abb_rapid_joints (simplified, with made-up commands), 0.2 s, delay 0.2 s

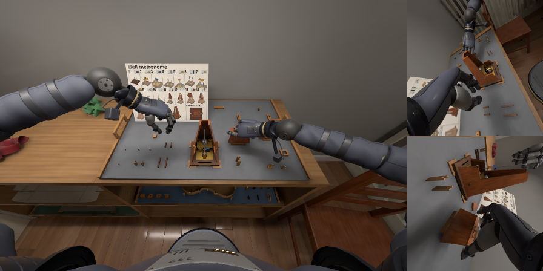R joints 65 60 -84 110 67 -25 -50, 564 -174 912, 68 0 -73, 0 100 0, 72, tips 15 -12 123, 16 106 124, 6 43 74, -10 40 66, -21 40 59. L joints 90 57 -87 112 105 -59 -24, 475 147 1027, 0 0 -100, -26 97 0, 13, tips 15 -33 124, 24 -60 125, 6 -61 126, -10 -40 66, -22 -39 60. Torso joints 704. Base. Head 0 50. Camera 127 0 1411, 64 0 -77, 0 -100 0
T_ROB_R: MoveAbsJ [64.8,60.1,-84.1,109.9,66.9,-25.3,-50.1], v10, fine, tool0;
T_ROB_R: g_MoveTo 71.8;
T_ROB_R: Set_thumb [15.3,-12.1,123.1];
T_ROB_R: Set_index [15.5,105.8,123.6];
T_ROB_R: Set_middle [5.9,43.5,74.2];
T_ROB_R: Set_ring [-9.7,40.0,66.2];
T_ROB_R: Set_little [-20.9,39.5,59.5];
T_ROB_L: MoveAbsJ [90.0,57.3,-86.7,111.7,105.5,-58.6,-24.4], v10, fine, tool0;
T_ROB_L: g_MoveTo 12.6;
T_ROB_L: Set_thumb [14.6,-32.8,124.3];
T_ROB_L: Set_index [23.7,-59.9,124.8];
T_ROB_L: Set_middle [5.9,-60.8,125.8];
T_ROB_L: Set_ring [-10.0,-40.4,66.2];
T_ROB_L: Set_little [-21.5,-38.7,59.7];
Set_torso [703.9];
Set_base [0.0,0.0,0.0];
Set_head [0.1,50.0];

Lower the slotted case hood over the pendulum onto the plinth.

T_ROB_R: MoveAbsJ [64.5,60.0,-84.1,109.7,66.5,-25.0,-50.0], v10, fine, tool0;
T_ROB_R: g_MoveTo 63.8;
T_ROB_R: Set_thumb [15.3,-8.1,124.1];
T_ROB_R: Set_index [15.5,95.8,125.6];
T_ROB_R: Set_middle [5.9,43.5,74.5];
T_ROB_R: Set_ring [-9.8,40.0,65.9];
T_ROB_R: Set_little [-20.7,39.5,59.6];
T_ROB_L: g_MoveTo 12.3;
T_ROB_L: Set_thumb [14.3,-33.2,124.3];
T_ROB_L: Set_index [23.7,-59.8,124.8];
T_ROB_L: Set_middle [6.0,-60.8,125.8];
T_ROB_L: Set_ring [-10.1,-40.6,65.4];
T_ROB_L: Set_little [-21.1,-39.2,59.3];
Set_head [0.2,50.0];
